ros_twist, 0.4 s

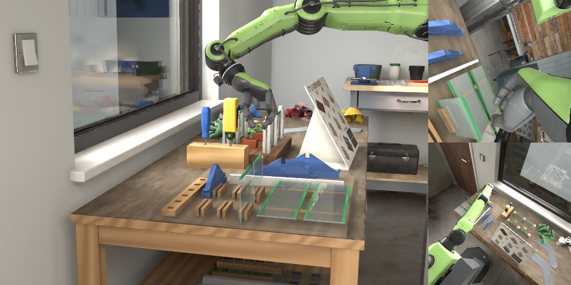R 322 -605 202, 50 16 -85, -28 96 2, 16, tips 15 31 124, 23 62 125, 7 62 126, -10 40 66. Base. Camera 1830 -316 451, -95 -26 -19, -26 96 0

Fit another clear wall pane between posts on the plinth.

twist: {linear: {x: 0.013, y: 0.003, z: -0.029}, angular: {x: -0.01, y: 0.02, z: -0.17}}
gripper: {position: 0.016}
thumb: {thumb_x: 0.000, thumb_y: 0.000, thumb_z: 0.000}
index: {index_x: 0.000, index_y: 0.000, index_z: 0.000}
middle: {middle_x: 0.000, middle_y: 0.000, middle_z: 0.000}
ring: {ring_x: 0.000, ring_y: 0.000, ring_z: 0.000}
cmd_vel: {linear: {x: 0.000, y: 0.000}, angular: {z: 0.000}}
